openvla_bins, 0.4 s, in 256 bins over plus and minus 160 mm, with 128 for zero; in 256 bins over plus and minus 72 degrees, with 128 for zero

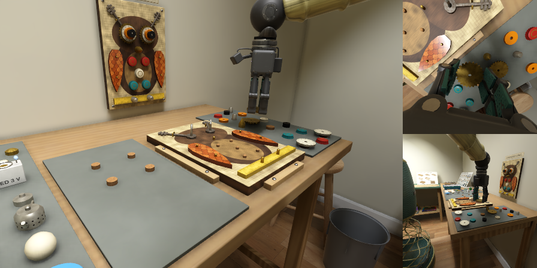R 159 -82 657, -3 94 34, 22 -33 92, 53. Camera 1008, 3 -94 -34

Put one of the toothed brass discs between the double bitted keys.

64 136 94 128 120 125 97
